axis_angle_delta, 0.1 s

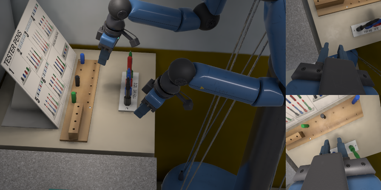R 499 -100 994, 25 -6 -97, -23 -97 0, 25. L 354 164 1004, 45 -22 -87, -43 -90 0, 30. Base. Camera 358 1171 1943, 0 -75 -66, -100 -4 5

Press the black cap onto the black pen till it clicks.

right position: 4.5 0.3 -2.8; rotation: -0.02 -0.03 1.00 6.8
left position: 0.0 0.0 0.0
base: 0.0 0.0 0.0
